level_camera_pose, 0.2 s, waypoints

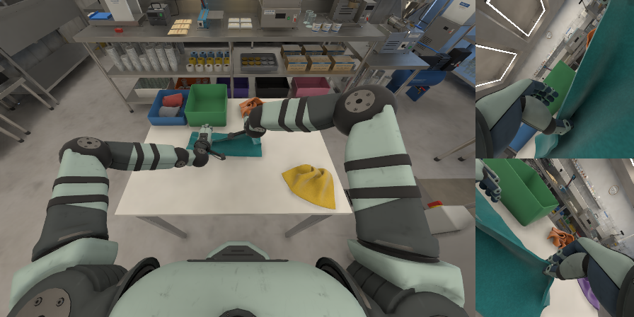R 43 524 494, 0 98 18, -2 -18 98, 0, tips 13 30 106, 20 42 105, 2 42 107, -11 38 103. L -130 569 504, 0 82 57, 1 57 -82, 51, tips 13 -8 104, 18 -71 105, 3 -71 105, -10 -71 102. Base. Head 0 56. Camera 1412, 0 83 56, 100 0 0
R511631373500598518498482598000t500500500i500500500m500500500r500500500 L468642376500582557501557418051t500500500i500500500m500500500r500500500 B500500500 E500500

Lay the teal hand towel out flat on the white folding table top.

Rt502521493i497489495m502493496 L464642376
